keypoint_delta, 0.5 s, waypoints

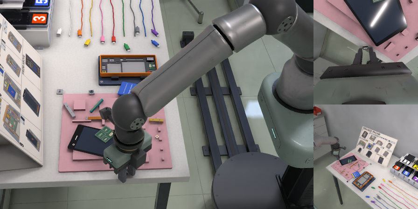R -1 906 624, 0 100 0, 71 0 71, 20. Camera 918, 6 72 69, 100 -8 0

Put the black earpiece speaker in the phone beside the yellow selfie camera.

R500502500504501504496501496
